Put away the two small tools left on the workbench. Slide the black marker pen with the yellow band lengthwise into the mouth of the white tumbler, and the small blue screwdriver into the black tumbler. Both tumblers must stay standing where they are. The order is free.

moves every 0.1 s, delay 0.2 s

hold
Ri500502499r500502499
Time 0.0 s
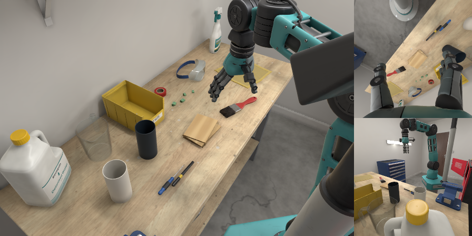C543 R538608397500600501401500485106t500436622i519562623m500562623r481562623

Ri500509496r500509496
Ri500512494r500512494
Ri500520488r500520488
hold
Ri500512491r500512491
Ri500505496r500505496
Ri500503497r500503497
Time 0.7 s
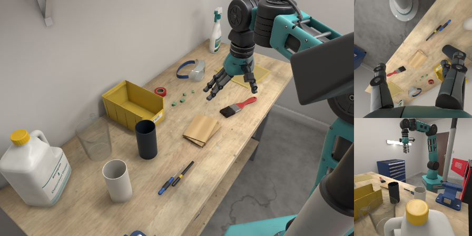C543 R538608397500600501401500485106t500436622i519581613m500562623r481581613

hold
R494507501500502500500t500504500m500496500
R485517502500505500500t500507500m500493500
R476527502499508499500t500510500m500490500
R471534500499510499500t500511500m500490500
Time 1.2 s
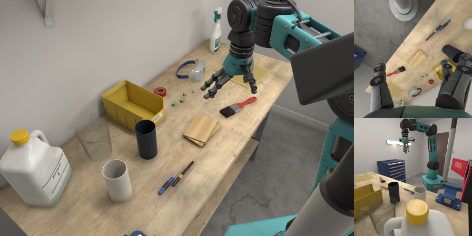C543 R538609397500600501401500486106t500437622i519586609m500562623r481586609

R469538496499510499500t500510499m500489499
R469540492499511499500t500508499m500489498
R470541489498512499500t500506500m500489495
R471541486498511498500t500506499m500490491
R472541484499511498500t500506497m500490488
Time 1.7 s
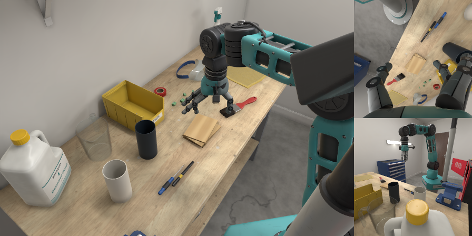C543 R523628396502600499400502504080t500451622i519586608m500545623r481586608

R473541483500512499500t500508494m500490490
R474540482500512499500t500509491m500490494
R474541481500512499500t500509489m500490497
R474541480501512499500t500510490m500494499
R475541480502512500500t500508493m500495500
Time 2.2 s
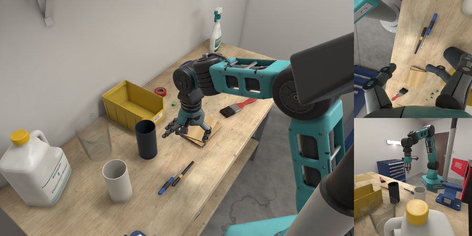C543 R508650387504600496404505526053t500460618i519586608m500529610r481586608

R475539481502512500500t500507497m500497500
R475538481502512501500t500506499
R477536482502511502500t500506501
R479532485502509502500t500505500m500498499
R482528488501507502500t500508499i500497503m500492497r500497503
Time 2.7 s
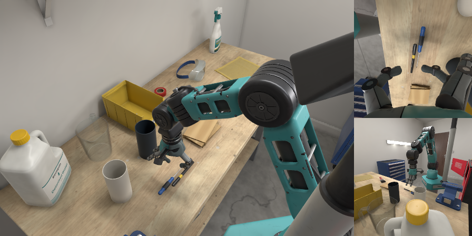C543 R494672377504600498412505547034t500473607i519586608m500521609r481586608

R486524491501506502500t500502500i500501500m500499500r500501500
R490519494501505502500t500501499i500500501m500497499r500500501
R493515496t500500501i500501499m500503502r500501499
R496510498500501501500m500503501
R499504499i500501499r500501499
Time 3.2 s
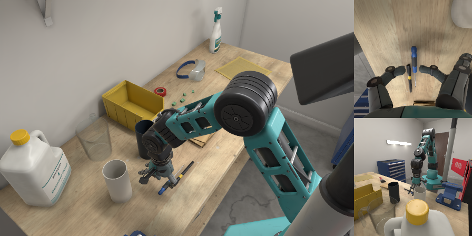C543 R485686371501600500419501559024t500479607i519586609m500517608r481586609

R500501500
hold
hold
R500504500
R499510500
R499515499500501500500
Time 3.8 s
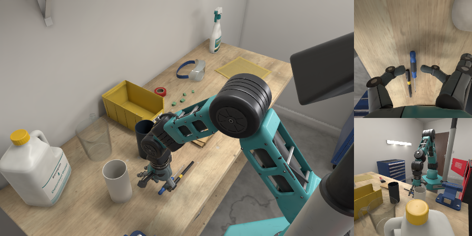C543 R484689371500600500420500559027t500479608i519586608m500520609r481586608

R500518499
R500518500
R500516500
R501512500
R500509500
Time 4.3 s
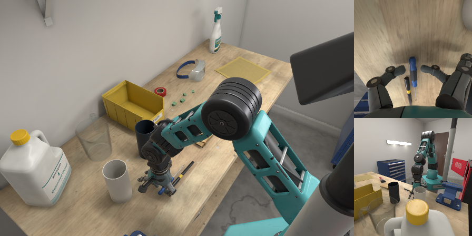C543 R483696370500600500420500560027t500479608i519586608m500520609r481586608

R500506500
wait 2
R500503500t500502501m500499501
Rt500505501m500496501
hold
R500502500m500496501
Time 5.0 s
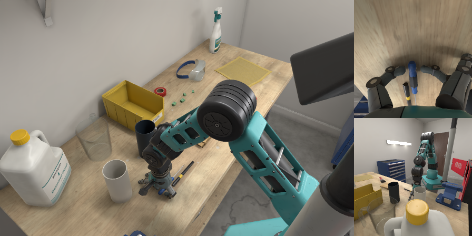C543 R483700370500600500420500560026t500479607i519587608m500520608r481587608

R500499500m500496501
R500493500t500502501m500496501
R498484500499501502500t500503500m500495500
R495475501499503504500t500504500m500495500
R491468504498506508500m500495500
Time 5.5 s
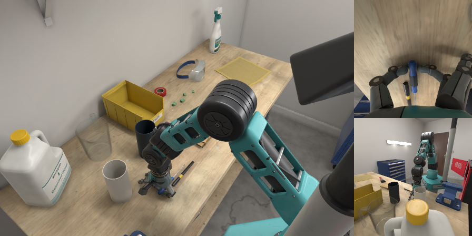C543 R483699370500600500420500560017t500483608i519587608m500515609r481587608

R487463506497509512500t500504500m500495500
R486461508496511514500t500504499m500495500
R485462509495511514500t500504499m500495500
R485463511495511515500t500504499m500495500
R485464512495511515500t500504500
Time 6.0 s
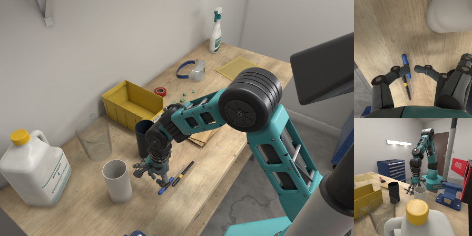C543 R478681373483598497429490570005t500488608i519587608m500508609r481587608

R485464513495511515500t500504500
R486464514495510515500t500504500
R487464515495510516500t500501499
R488464516495510516500t500502498i500497502m500495497r500497502
R488465518494510515500i500495504r500495504
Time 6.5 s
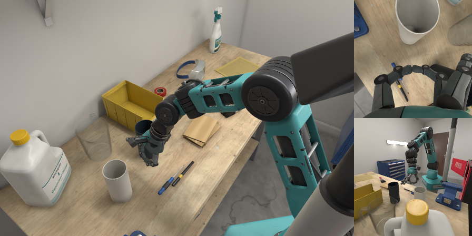C543 R469661379456589494449480584000t500492608i519587608m500504610r481587608

R489466519494510516500i500495504r500495504
R490467520494510516500m500496498
R491467520493509516500i500496503r500496503
R492468522493508516500i500496503r500496503
R493470523493508516500i500496503r500496503
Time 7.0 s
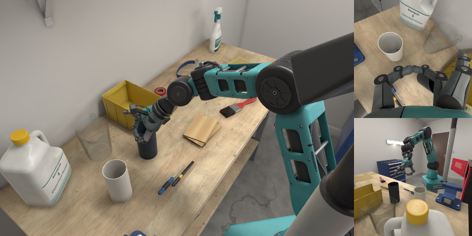C543 R463642389431572497472478593000t500492608i519582612m500503609r481582612

R494472524492508516500t500501499m500497498
R494475526492508515500i500498502r500498502
R495479527492507515500
R496483526492506514500t500501499
R498489525493506513500i500500499r500500499
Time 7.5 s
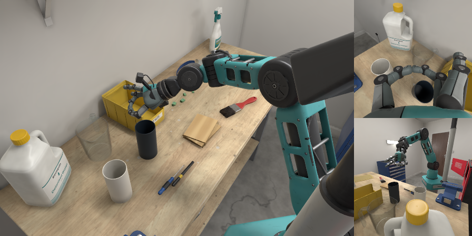C543 R459626402413549500492486599000t500492608i519578615m500503609r481578615

R498494522494505511500i500501499r500501499
R498501518495504509500i500501499r500501499
R498505515496503507500i500499500r500499500
R499504508i500499501r500499501
hold
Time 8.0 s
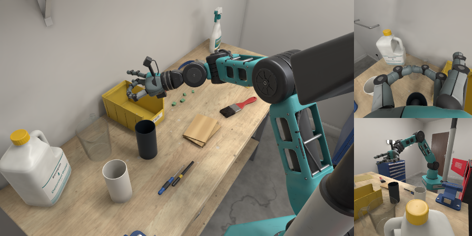C543 R457620414404529504504498600000t500492607i519577615m500503609r481577615

Rt500501499
R500501500
R500502499m500498498
R497511494502499496500t500497500i500502498m500503500r500502498
R494520488505497491500t500490502i500506495m500512501r500506495
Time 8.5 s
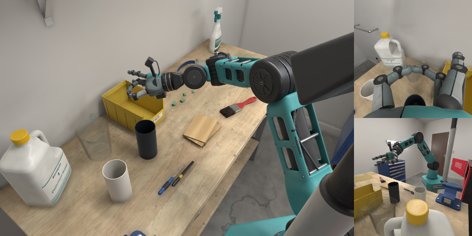C543 R457621416404526505505500600000t500491607i519577616m500503609r481577616

R493526482507495488500t500487501i500509493m500517500r500509493
R494529478508493486500t500488501i500508494m500515500r500508494
R495530475509492485500i500505496
R498528474509491485500t500496500
R501527474508491484500t500499500m500501500
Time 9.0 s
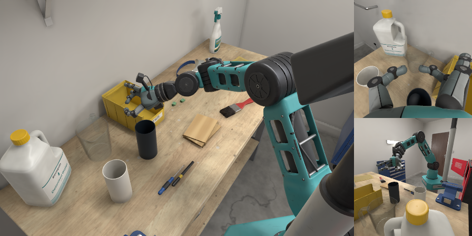C543 R454634408410544501496489599023t500480608i519585609m500518609r481585609

R503527474508491484500
R505526474507490485500
R507525476507490485500
R509525477507490485500
R510524477507490485500
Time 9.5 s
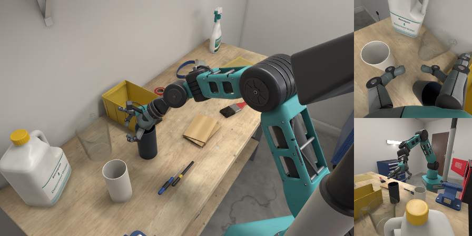C543 R456649394426567495474479594027t500478608i519585610m500520609r481586609

R513524479507490485500t500500499
R514524480506490485500
R516524481506490485500
R517524483506490484500
R519524484506490484500
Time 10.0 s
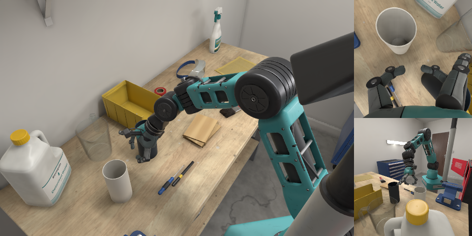C543 R463663382449586492451478584027t500478608i519585610m500520609r481586609

R519524485505490484500
R520523487505490485500
R521523488505490485500
R520521490504491486500
R517520492504493487500
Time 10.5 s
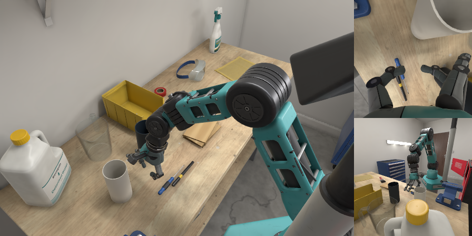C543 R474676374477597495431487571027t500478607i519585610m500520609r481586609

R514519495504494489500
R512517496503495491500
R509515497502496494500
R506513498501497496500
R503508499
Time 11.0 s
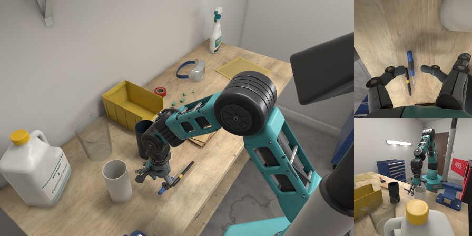C543 R482686371497600499422498562027t500478607i519585610m500520609r481586609

R501502500500500499500
hold
hold
R500506500
R501513500
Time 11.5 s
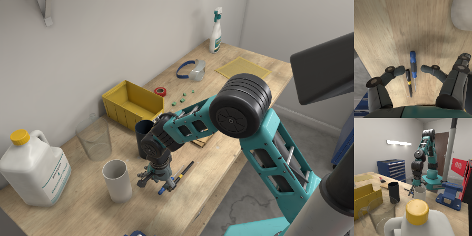C543 R483689371500600500420500561027t500478607i519585610m500520609r481586609

R501518500
R501518500
R501517500
R500514500
R500511500
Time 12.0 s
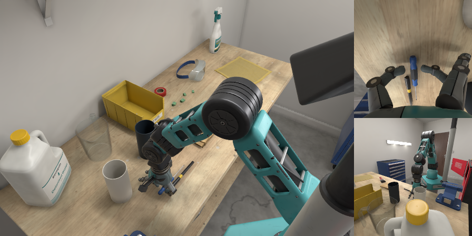C543 R484696371500600500420500561027t500478607i519585610m500520609r481586609

R500508500
R500505500
Ri500501499r500499501
Rt500500501
Ri500501499
Rt500501501m500499501r500500499
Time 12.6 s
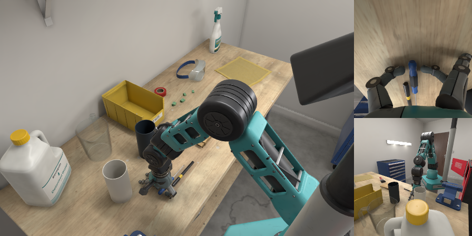C543 R484700371500600500420499561027t500478607i519586609m500520608r481586609

Rt500505501m500496501
hold
Rm500496501
Rm500496501r500501499
Rt500502501m500496501
Rt500502501m500496501
Rt500503501m500496501
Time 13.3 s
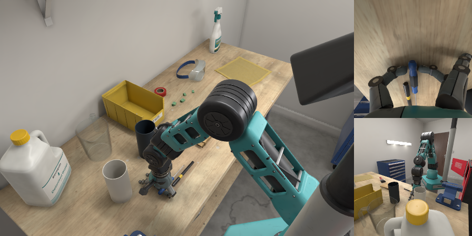C543 R484700371500600500420499561019t500482607i519586609m500516608r481585609

Rt500503501m500496501
Rt500500499m500498500
Rt500502499i500499501m500496498r500499501
Rt500504498i500495504m500493496r500496504
Ri500493506r500493506
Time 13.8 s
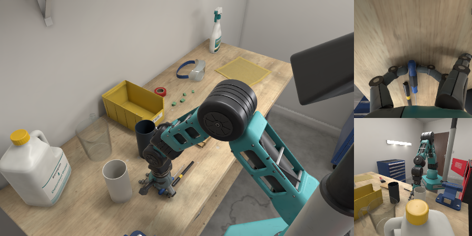C543 R484700371500600500420500561015t500483607i519586609m500513609r481585609

Rt500505498i500494505m500493497
Rt500505499m500494498
Ri500493506r500493506
Ri500492506m500493498r500493506
R501503499
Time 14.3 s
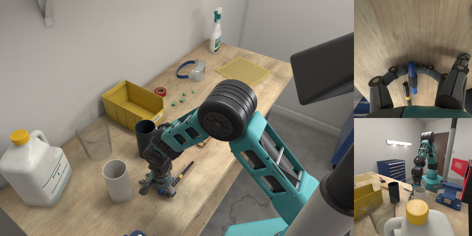C543 R483700371499600501420499561012t500484607i519584610m500511607r481584610

R502499499
R502494499t500505498i500495504r500492506
R500486500498500500500i500495504r500493505
R497477502498502502500i500494504
R494466504496505505500
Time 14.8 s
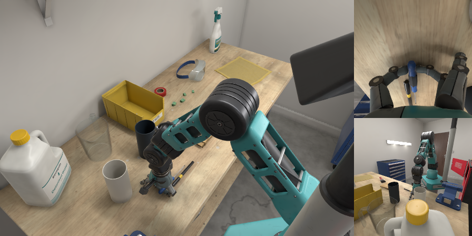C543 R484698371499600500420499561012t500484607i519579614m500511608r481577616

R491460505495507509500t500506497m500492496
R489458508494509512500i500496502
R487458510494510514500i500496502
R487460511494510514500i500496502
R487461512494510514500i500496502
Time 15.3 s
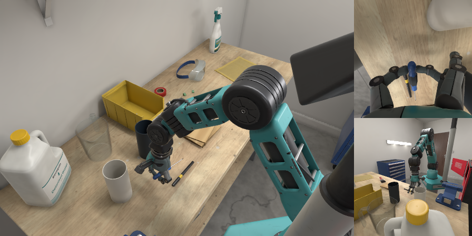C543 R479678374483598494429492570011t500485607i519572619m500511608r481572620

R487462513494509515500i500496502
R487463514494509515500
R487464516493509515500i500497501
R487464517493509515500
R488465518493509516500
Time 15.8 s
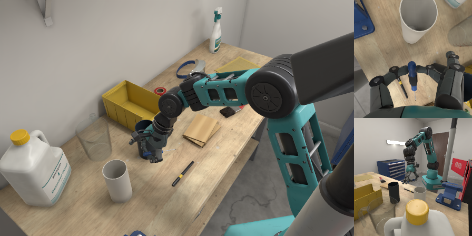C543 R472658380456589489446484582011t500485607i519567621m500511608r481572620

R488466518493508515500
R489467520493508515500
R489469520492508515500
R490470521492507516500
R491472523492506516500
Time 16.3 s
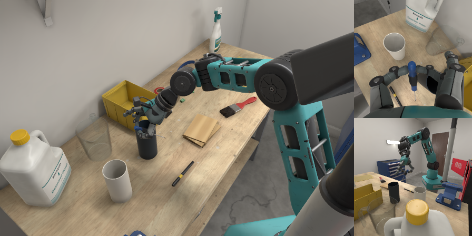C543 R465638390431571487465482592011t500485607i519565622m500511608r481572620

R492474524491506515500
R492477525490506515500
R493481524491506514500
R494486524492505513500
R495491521492504512500
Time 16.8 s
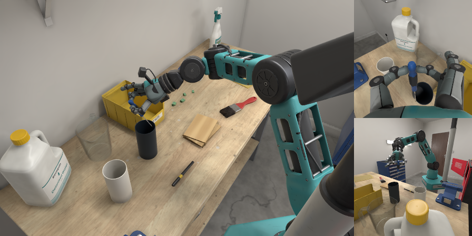C543 R460624403413547487480490597011t500485607i519565622m500511608r481572620

R496496520493503510500
R496501516495503508500
R497505513496502507500
R498504507
R499502503499501501500
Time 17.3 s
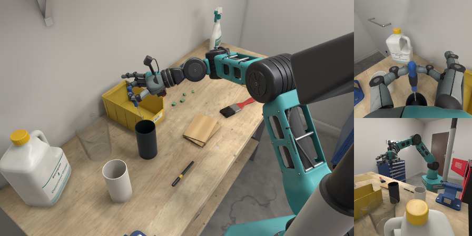C543 R457621413405528488487499599011t500485607i519565622m500511608r481572620

hold
hold
R502509500
R503520500
R504531501
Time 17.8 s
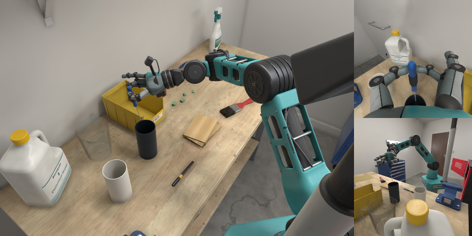C543 R457622414404526488488500599011t500485607i519565622m500511608r481572619

R505537500
R506541500
R506542500
R506538501
R505533501
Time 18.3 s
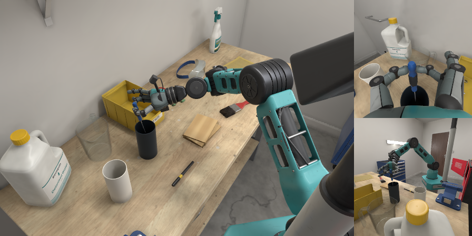C543 R460640415404526489488500599011t500485607i519565622m500511608r481572619

R504528501
R504524500
R503518500
R502513500
R501507500
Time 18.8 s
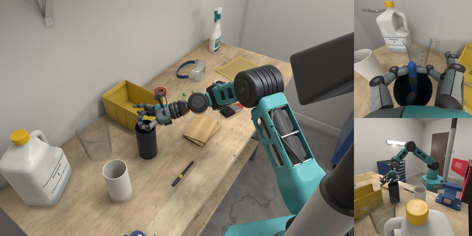C543 R462656415404526488488500599011t500485607i519565622m500511608r481572619

hold
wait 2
Rt500503499m500496498r500501499
Rt500501500m500499500r500501500
Rt500499500m500501500
Rr500501499
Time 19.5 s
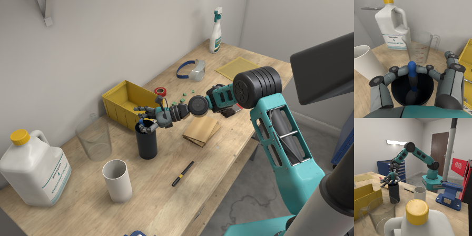C543 R463659415404526488488500599011t500485607i519565622m500511609r481572620

Rt500499499m500501499
Rt500498500i500501499m500501500
Rt500494500i500503499m500506500r500502499
Rt500495500i500511494m500506500r500507496
Rt500497500i500514492m500505500r500510493
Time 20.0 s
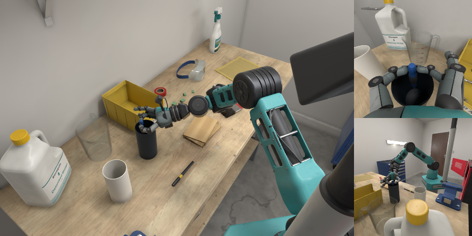C543 R463659415404526488488500599015t500483607i519566621m500513609r481572619

Rt500500501r500507495
Rt500501500i500509494
Ri500507495r500504497
R499493498501499500500i500506495r500504497
R498480494501498499500
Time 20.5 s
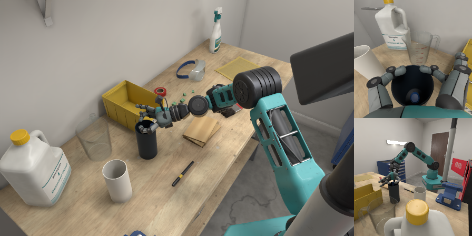C543 R463659415404526488488500599024t500480608i519581613m500518609r481581613

R496473484503496496500r500503497
R493476472505492492500
R492484464507490490500i500501499r500502498
R494494463509490489500
R497501464509489488500
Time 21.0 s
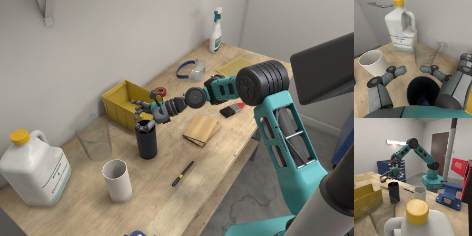C543 R460649406408535482479496598023t500480607i519585609m500519609r481585609

R499505467509489488500
R501509470510490488500
R503510472511490488500
R505512474510490488500
R507513477510490488500
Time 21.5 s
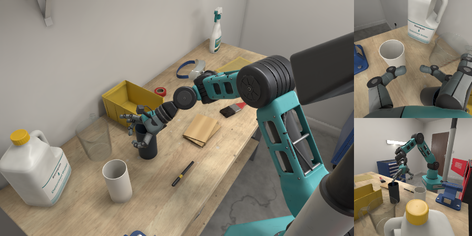C543 R460651388422557474459486590023t500480607i519586608m500519609r481586609

R509514480510491488500
R511514482510491488500
R514515485510491487500
R516515488511491487500
R518515491510492487500
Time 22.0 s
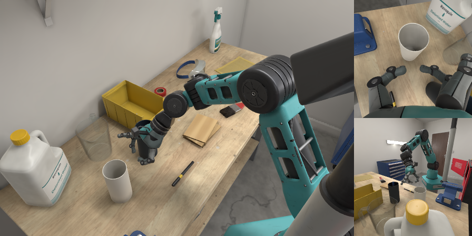C543 R465659376442578474440481578023t500480607i519586608m500519609r481586609

R521515493510493486500
R523517497510494485500
R524517500510494485500
R527518503509495485500
R528519505508496485500
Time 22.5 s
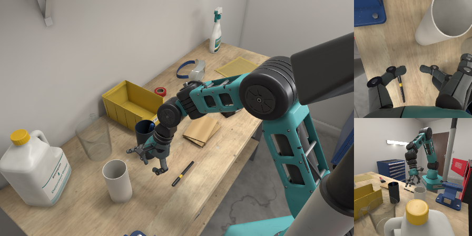C543 R476668373467593484426485566023t500480607i519586608m500519609r481586609

R528522507508497485500
R525523509507498487500
R521524508506500489500
R516524507504500492500
R511522504503500495500
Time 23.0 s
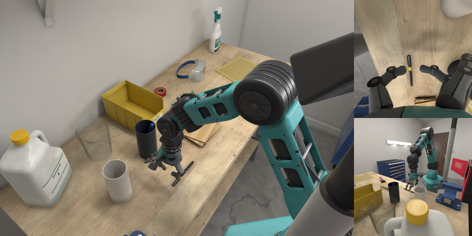C543 R491679377493600496420497560023t500480607i519586608m500519609r481586609

R505518503
R502512501501500499500
hold
hold
hold
